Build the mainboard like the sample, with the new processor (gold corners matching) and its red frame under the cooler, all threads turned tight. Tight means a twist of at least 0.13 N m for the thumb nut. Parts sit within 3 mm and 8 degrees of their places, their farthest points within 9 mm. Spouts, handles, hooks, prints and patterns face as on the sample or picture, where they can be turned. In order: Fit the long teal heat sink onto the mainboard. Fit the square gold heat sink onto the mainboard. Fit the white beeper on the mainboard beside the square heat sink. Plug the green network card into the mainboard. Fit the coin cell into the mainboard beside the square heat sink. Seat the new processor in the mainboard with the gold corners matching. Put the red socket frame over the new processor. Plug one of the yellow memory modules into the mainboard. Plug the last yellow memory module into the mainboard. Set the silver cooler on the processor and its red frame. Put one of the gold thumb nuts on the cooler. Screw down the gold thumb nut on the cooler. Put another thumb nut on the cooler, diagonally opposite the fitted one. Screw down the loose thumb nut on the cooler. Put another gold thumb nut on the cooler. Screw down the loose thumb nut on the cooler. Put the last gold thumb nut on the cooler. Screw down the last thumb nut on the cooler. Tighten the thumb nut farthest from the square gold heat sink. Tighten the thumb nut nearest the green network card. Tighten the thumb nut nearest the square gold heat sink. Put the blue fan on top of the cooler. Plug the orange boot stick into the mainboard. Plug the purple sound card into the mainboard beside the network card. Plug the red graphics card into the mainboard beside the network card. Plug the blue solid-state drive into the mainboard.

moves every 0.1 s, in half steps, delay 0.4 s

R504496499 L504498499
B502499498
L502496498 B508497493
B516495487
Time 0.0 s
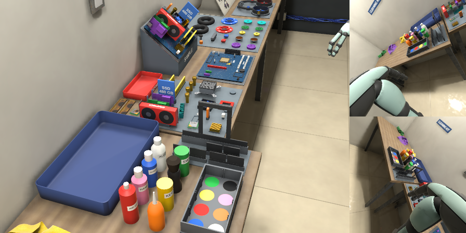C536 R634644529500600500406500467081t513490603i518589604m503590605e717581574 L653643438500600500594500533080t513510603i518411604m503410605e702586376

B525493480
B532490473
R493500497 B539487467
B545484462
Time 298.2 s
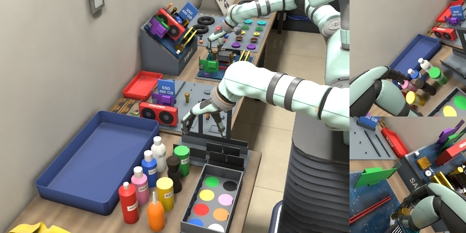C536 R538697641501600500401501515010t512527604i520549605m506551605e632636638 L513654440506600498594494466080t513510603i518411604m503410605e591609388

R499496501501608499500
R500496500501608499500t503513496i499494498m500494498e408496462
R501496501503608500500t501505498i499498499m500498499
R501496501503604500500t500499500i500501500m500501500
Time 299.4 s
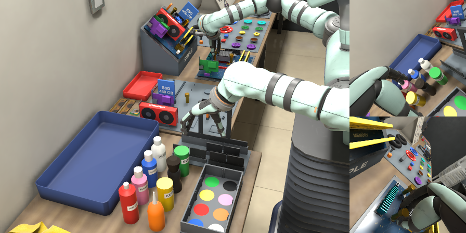C536 R537696642500600500547500588016t511524604i520551605m505553605e599633625 L512654440506600498594494466080t513510603i518411604m503410605e591609388

R504498498500402500500
R504496498499394501500
R504496498499392501500e581504535
R503496500500392500500
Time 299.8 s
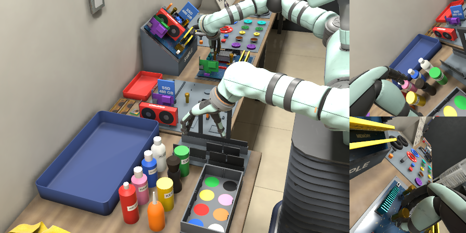C536 R537696642500600500540500592023t512521604i520556605m505557605e600633626 L512655440506600498594494466080t513510603i518411604m503410605e591609388

R501496499500392500500
R503498497497392500500
R504498498497392500500
R504496501499398501500
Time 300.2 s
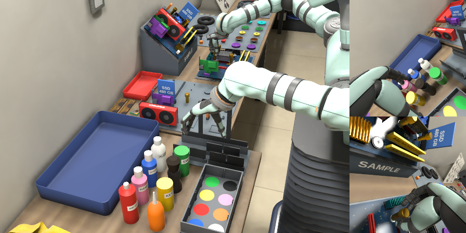C536 R537697642500600500465500594023t512521604i520556605m505557605e617635635 L513654440506600498594494466080t513510603i518411604m503410605e591609388

R501496501499400501500t500505500i500497500m500495500
R501496501499398501500i500496500
R501496501497394503500t500505500m500495500
R503496500497390503500t500504500i500496500m500494500
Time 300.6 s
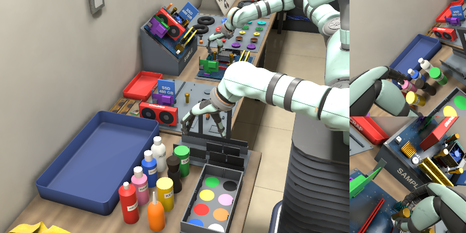C536 R538697641502600500408502539023t512521604i520556605m505557605e631635638 L512654440506600498594494466080t513510603i518411604m503410605e591609388

R503496497499424501500t500499500i500496500m500499499
R501498496500510500500t500499500i500496500
R501496499501578499500i499495500
R504496498501602501500t500503499i499500500m500499500
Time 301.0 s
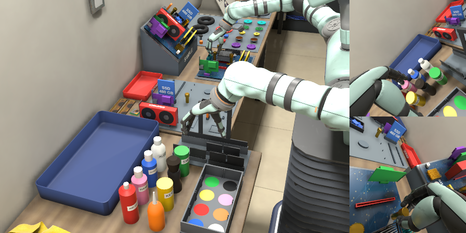C536 R538696642501600501407501464015t513525604i520553605m505553606e629641638 L512654440506600498594494466080t513510603i518411604m503410605e591609388

R503496497501604501500t501509498i499497499m500496499
R499498499499600501500t501515495i499494497m500492497
R499498501499598501500t501516495i499493497m500490496
R499496501501602501500
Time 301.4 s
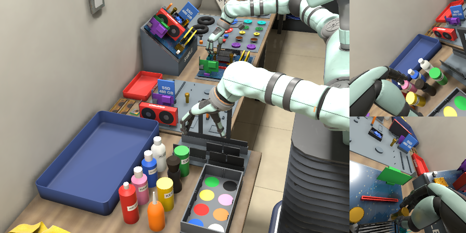C536 R538697642501600500408501460014t513524605i521550605m505552605e629642638 L512654441506600498594494466080t513510603i518411604m503410605e591609388

R499496501501606501500
R500496503501608501500
R500496503501610501500
R503496503501610501500e410496469
